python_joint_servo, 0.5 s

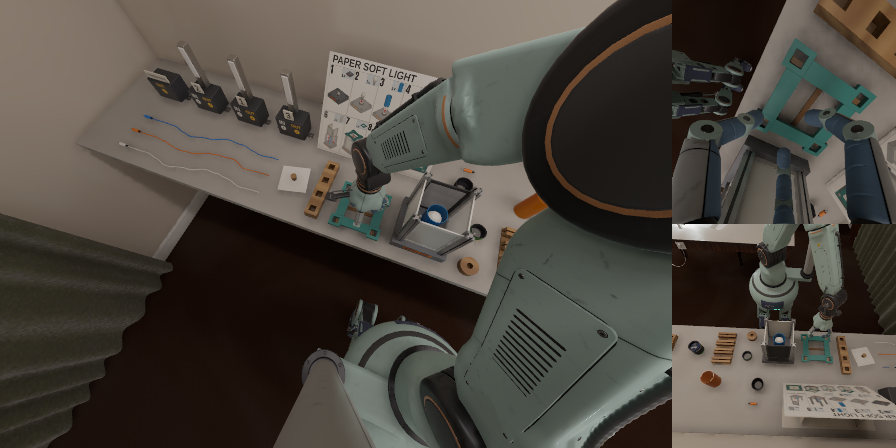R joints -39 22 121 -10 32 46, 303 260 109, 0 -1 -100, 100 2 0, 54, tips 0 -35 146, 30 17 147, -30 17 146. Torso joints 278. Base. Camera 24 231 702, 34 13 -93, 37 -93 0
arm.servo_j([-0.682, 0.383, 2.111, -0.168, 0.555, 0.801])
arm.gripper.move(0.054)
arm.move_thumb(0.000, -0.035, 0.146)
arm.move_index(0.030, 0.017, 0.147)
arm.move_middle(-0.030, 0.017, 0.146)
torso.move(0.278)
base.move(0.000, 0.000, 0.000)

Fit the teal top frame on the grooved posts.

arm.servo_j([-0.698, 0.501, 2.103, -0.214, 0.437, 0.866])
arm.move_index(0.031, 0.017, 0.147)
arm.move_middle(-0.031, 0.017, 0.146)
